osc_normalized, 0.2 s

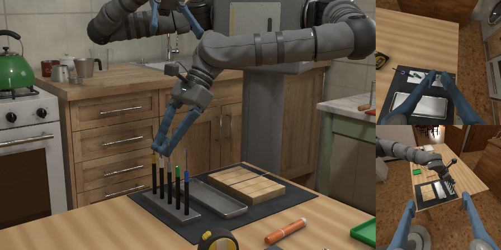R 422 -89 379, 51 61 -61, 82 -56 13, 124. L 696 51 139, 54 -22 -81, -37 -93 0, 13. Camera 1451 603 459, -81 -52 -27, -54 84 0

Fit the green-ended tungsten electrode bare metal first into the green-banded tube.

[0.000, 0.000, 0.000, 0.000, 0.000, 0.000, -1.00, 0.000, 0.000, 0.000, 0.000, 0.000, 0.000, 1.00]
